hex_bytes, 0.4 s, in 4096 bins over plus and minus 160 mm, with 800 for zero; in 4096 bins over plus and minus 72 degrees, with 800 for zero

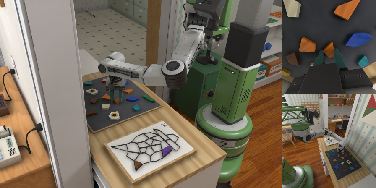R -109 791 1146, 0 100 0, 100 0 0, 31. Base. Camera 818, 1 55 84, 100 -3 0

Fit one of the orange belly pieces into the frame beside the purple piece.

7F38067407FF8007F2BB2800800800
